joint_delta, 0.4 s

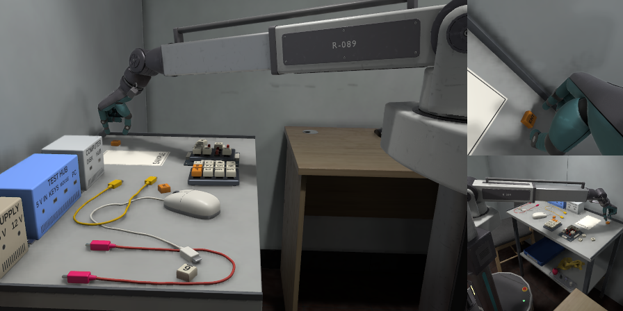R joints 54 83 301 11 -46 -39, 592 -702 46, -10 -21 -97, 91 -41 -1, 19, tips 15 21 122, 15 74 123, 7 36 87, -8 32 78, -18 32 70. Torso joints 692. Base. Camera 622 562 350, -28 -91 -29, -96 29 2

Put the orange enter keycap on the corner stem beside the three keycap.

R497491503497517502499t500500500i500500500m500499500r500500500l500500501 B500500500
